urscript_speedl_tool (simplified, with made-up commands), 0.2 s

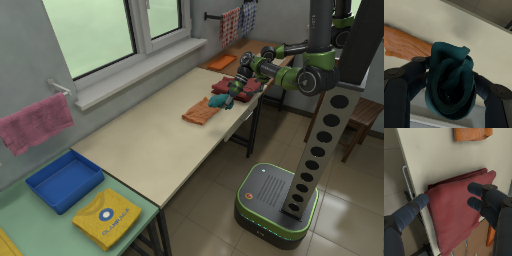R 334 693 1261, -48 81 33, -66 -59 46, 55, tips 0 -37 145, 12 35 146, -12 35 146. L 155 637 1001, -35 91 24, -34 12 -93, 23, tips 0 21 146, 12 -20 147, -12 -20 147. Base. Camera 979, -2 62 78, 100 3 0

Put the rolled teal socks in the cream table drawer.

right: speedl(in_tool([0.000, 0.000, 0.000, 0.00, 0.00, 0.00]), a=5)
right: rq_move(143)
right: set_thumb([0.000, 0.000, 0.000])
right: set_index([0.000, 0.000, 0.000])
right: set_middle([0.000, 0.000, 0.000])
left: speedl(in_tool([-0.001, 0.000, 0.001, 0.00, 0.00, 0.00]), a=5)
left: rq_move(210)
left: set_thumb([0.000, -0.003, -0.005])
left: set_index([0.000, 0.000, 0.000])
left: set_middle([0.000, 0.000, 0.000])
set_base([-0.038, -0.013, 0.00])
